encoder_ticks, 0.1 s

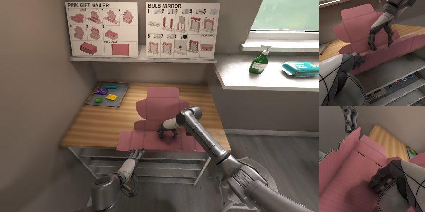R joints 29 13 -31 87 52 -75 -44, 595 -28 778, 1 1 -100, 14 99 1, 57, tips 13 15 133, 25 88 135, 6 87 135, -11 87 131. L joints 0 44 -65 125 -23 -53 88, 378 97 792, 9 -37 -92, -99 6 -12, 104, tips 6 39 114, 25 -143 112, 7 -143 113, -11 -143 109. Torso joints 790. Base. Head 2 45. Camera 133 4 1492, 71 3 -70, 4 -100 0
2377,2200,1693,3036,2644,1193,1550,57,13,15,133,25,88,135,6,87,135,-11,87,131,2053,2545,1304,3473,1790,1442,3054,104,6,39,114,25,-143,112,7,-143,113,-11,-143,109,790,0,0,2048,2074,2557

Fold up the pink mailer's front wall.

2374,2200,1692,3027,2644,1198,1545,38,14,27,133,24,81,135,6,85,135,-11,88,131,2072,2614,1331,3534,1943,1419,3081,104,6,40,114,25,-142,112,7,-143,112,-11,-143,108,789,0,0,2048,2074,2557
